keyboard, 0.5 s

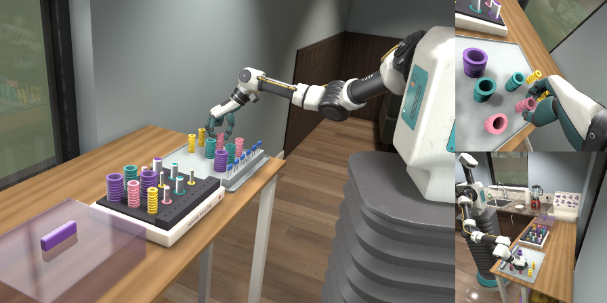R 14 542 1369, 0 100 0, -98 0 -18, 25, tips 15 26 124, 24 66 126, 6 66 125, -10 40 66, -21 39 59. Base. Camera 601, 3 40 92, 100 -7 0

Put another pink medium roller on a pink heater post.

> x17 thumb 1 9 -3 index -1 -4 -2 middle 0 -2 -2 ring 0 0 -3 little 1 0 -3
